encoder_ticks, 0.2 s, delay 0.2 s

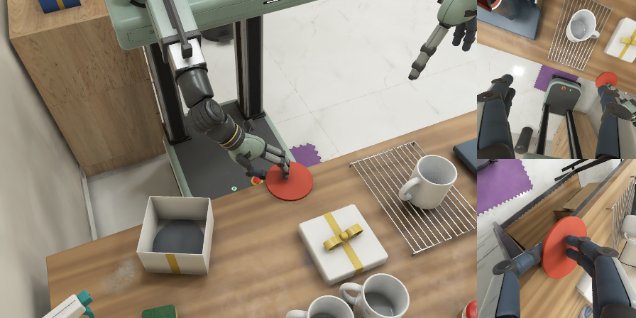R joints 1 65 44 45 -53 -85, 544 -41 8, 31 56 -76, 37 66 65, 28, tips 0 -23 146, 12 21 147, -12 22 147. L joints 12 105 163 0 -105 94, 597 279 300, 0 0 -100, 27 -96 0, 126, tips 0 75 145, 12 -74 147, -12 -74 147. Torso joints 658. Camera 1085 -315 838, -59 19 -79, 36 93 -4
2056,2790,44,2558,1441,1078,28,0,-23,146,12,21,147,-12,22,147,2180,3245,163,2049,851,3120,126,0,75,145,12,-74,147,-12,-74,147,658

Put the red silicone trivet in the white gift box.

2049,2796,41,2554,1441,1089,8,0,-19,145,12,17,146,-12,18,146,2180,3245,163,2049,851,3120,126,0,75,145,12,-74,147,-12,-74,147,658
